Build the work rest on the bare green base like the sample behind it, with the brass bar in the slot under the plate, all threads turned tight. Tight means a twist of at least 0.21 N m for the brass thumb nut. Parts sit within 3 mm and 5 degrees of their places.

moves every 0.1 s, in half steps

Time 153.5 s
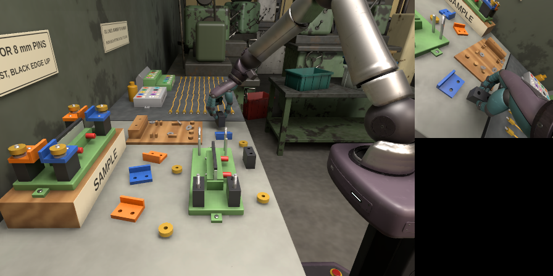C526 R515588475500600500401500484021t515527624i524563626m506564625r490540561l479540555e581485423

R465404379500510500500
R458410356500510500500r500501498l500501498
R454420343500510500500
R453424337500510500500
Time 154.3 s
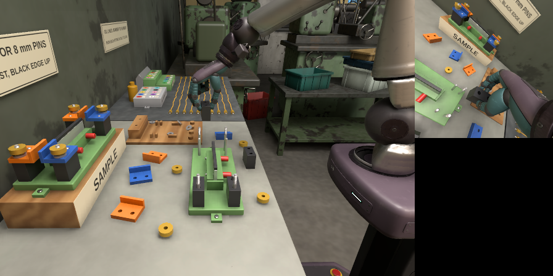C526 R501564429500600500400500495021t515527624i524563626m506564625r490541556l478541551e593471391

R478510420
R489526456
R497524483498502500500
hold
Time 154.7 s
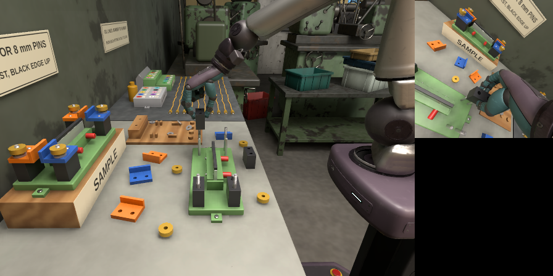C526 R498567419500600500400500498021t515527624i524563626m506564625r490543556l478542551e593470389

hold
hold
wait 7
R502498502
hold
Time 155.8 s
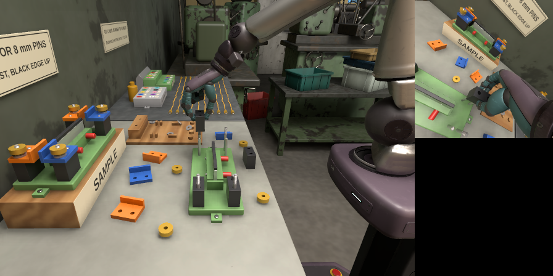C526 R498568419500600499400500498021t515527624i524563626m506564625r490543556l478542551e593470389

hold
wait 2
R502496500502504502500
R500498500502508502500
hold
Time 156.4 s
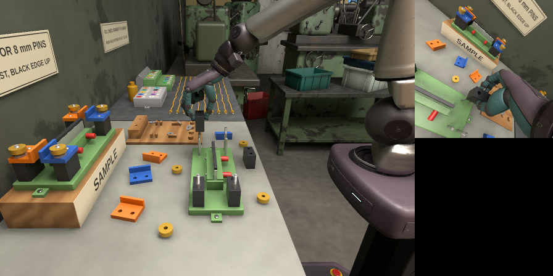C526 R497568419499600500400499500021t515527624i524563626m506564625r490543556l478542551e593470389

R500500500502504502500
R502500500
hold
R504502501
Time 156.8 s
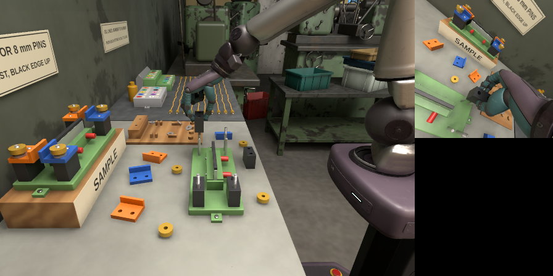C526 R497569419499600501400499502021t515527624i524563626m506564625r490543556l478542551e593470389

R502504500
R502506500
R502504500
hold
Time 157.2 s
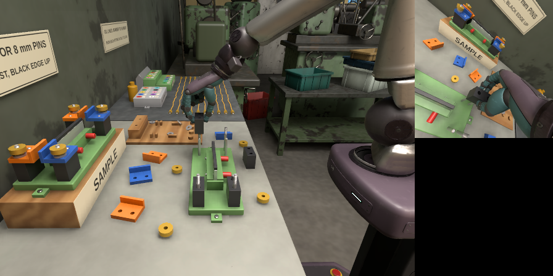C526 R497570419499600501400499502021t515527624i524563626m506564625r490543556l478542551e592471389

hold
hold
R502510500
R502522498
R502530498
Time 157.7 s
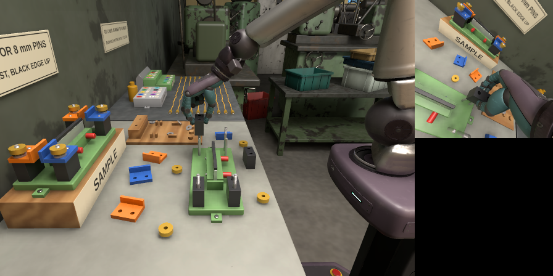C526 R497572419499600501400499502021t515527624i524563626m506564625r490543556l478542551e591471390

R502532498
R502538500
R504548501
R504558501
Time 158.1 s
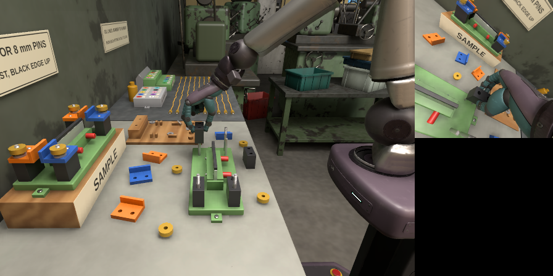C526 R497578419499600501400499502021t515527624i524563626m506564625r490543556l478542551e588472393

R504560501
R504552501
R504538501e478512523
R504522501
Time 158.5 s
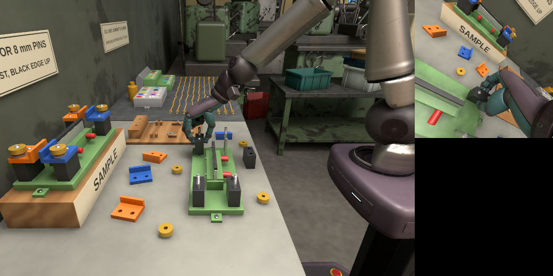C526 R497588419499600501400499502021t515527624i524563626m506564625r490543556l478542551e584474398

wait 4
R502500500t502513497i499492498m500495498
Rt501505499i500497499m500498499
Rt500499500i500501500m500501500
Rt500497500i500503500m500503500
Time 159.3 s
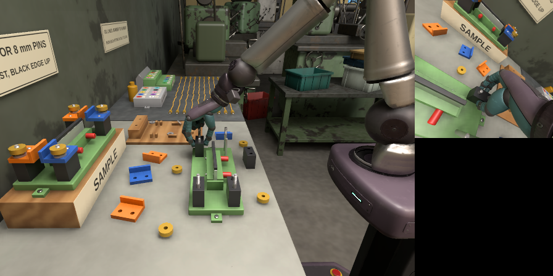C526 R497589419499600501400499502023t515527624i524564626m506565626r490543556l478541551e583474399

Rt500495500i499505500m500505500
Rt500483500i500519499m500517500r500498504l500500503
Rt500481500i500523499m500521500r500499504l500499503
Ri500517499r500498507l501498506
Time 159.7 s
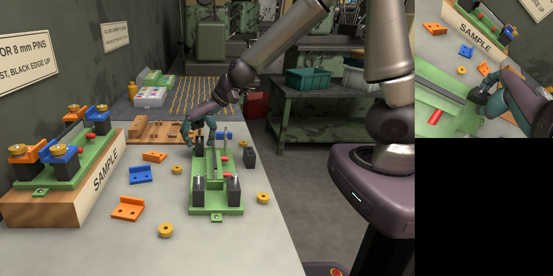C526 R497589419499600501400499502043t515517625i524575626m506575626r490542558l478541552e583475399

Rt500493500m500508500l500499504
Rr500500504l500500503
Rr500500502l500500502
Rr500500502
Rr500500502
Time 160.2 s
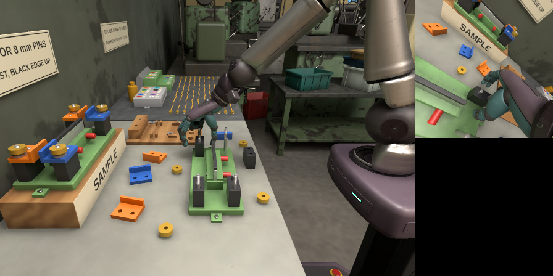C526 R497589419499600501400499502067t515506625i524587625m506588626r490541565l478540558e583475399

Rr500500502l501500501
R502496498
R502476498500498500500
R504452499500492500500l500499501
R512426498500470500500
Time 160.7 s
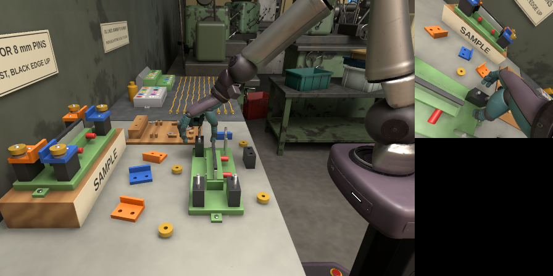C526 R497585418499600501400499499067t515506625i524587625m506588626r490541566l479539559e584474397

R525416496500444498500
R546420493500422498500
R565434488500410498500
R584454483500404500500
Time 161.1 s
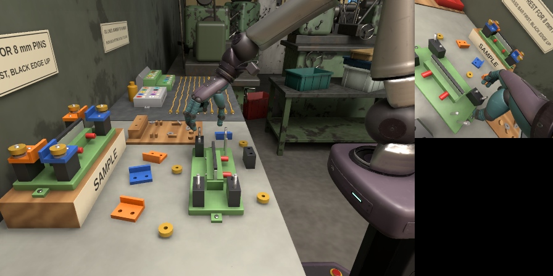C526 R505573417499600501409500459067t515506625i524587625m506588626r490540566l479539560e591472395

R599470477500402500500
R609488475500402500500
R613502476498402498500
R607518477498402498500
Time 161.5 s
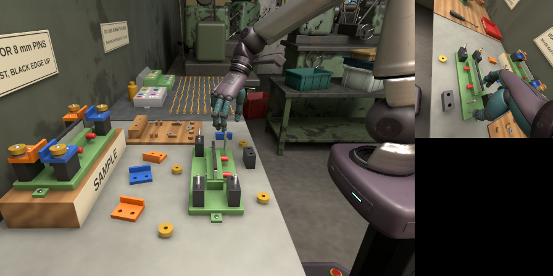C526 R521571413499600501443500418067t515506625i524587625m506588626r490540566l479539560e595471396

R594532481498402498500
R576552484498406498500
R557566487498414498500
R536568492498432498500
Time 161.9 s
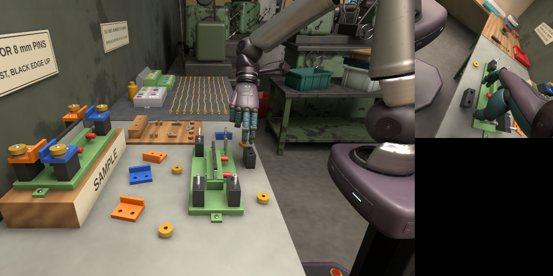C526 R533579410499600501490500400067t515506625i524587625m506588626r490540566l479539560e591473401

R519560495498452498500
R511538498
R504520499500488500500
hold
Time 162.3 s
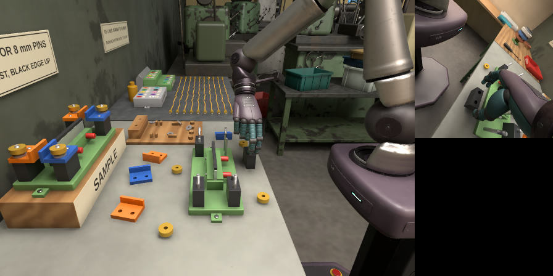C526 R535585410500600500506500400067t515506625i524587625m506588626r490540566l479539560e586475405

hold
hold
R502518500
R502536500
R502546500
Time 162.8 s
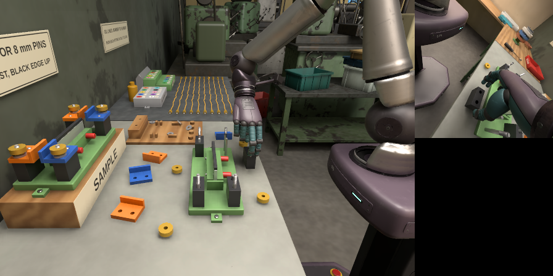C526 R535588410500600500507500400067t515506625i524587625m506588626r490540566l479539560e585476407

R502542500
R502528500
hold
hold
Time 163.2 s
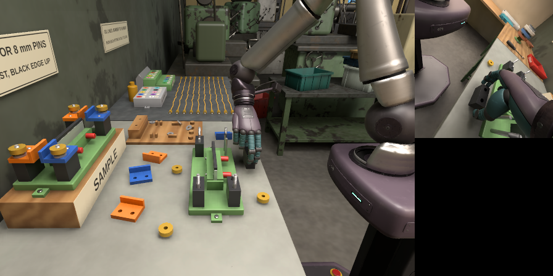C526 R535593410500600500507500400067t515506625i524587625m506588626r490540566l479539560e582478409

hold
hold
Rt500504499i500494500m500495499
hold
Rt500504500m501495500
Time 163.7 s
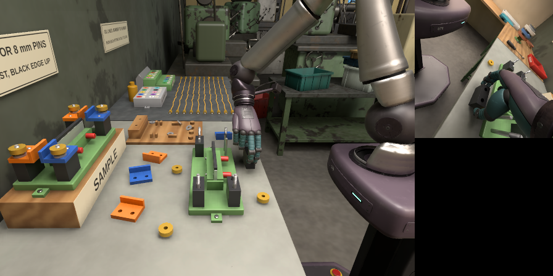C526 R535594410500600500507500400058t515510624i524582625m506584625r490540566l479539560e582478409

Rt500505500i500495500m501495500
Rt500505500i500495500m500495500
Ri500499500m500495500
Rt500499500i500501500m500501500
Rt501506500i500497500m500498500r500500499l500500499
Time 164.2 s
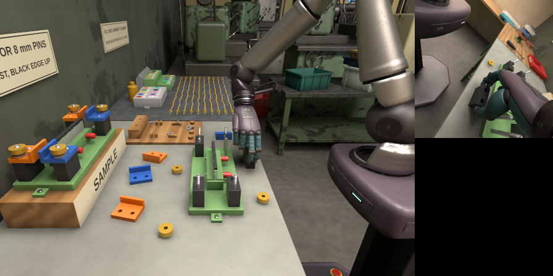C526 R535594410500600500507500400053t515512624i524581625m506580625r490540566l479539560e582478409

Rt501513499i499493500m500495499r500500497l501500497
Rt501518498i499491499m500491498
R502496498r500500497
R502474498t501518498i499490499m500490498r500500497l501501497
